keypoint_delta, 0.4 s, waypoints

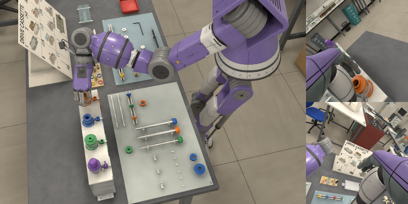R -59 661 953, 0 100 0, -99 0 11, 96, tips 15 -12 123, 21 106 124, 4 106 125, -13 107 122. L -257 983 713, 0 100 0, 4 0 100, 49, tips 15 -15 124, 24 -79 126, 6 -79 125, -10 -40 66. Base. Camera 1141, 0 82 57, 100 0 0

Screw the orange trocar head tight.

R500500500 L500500501500500488501500510t500494500i500506500m500506500r500500499 B500500500
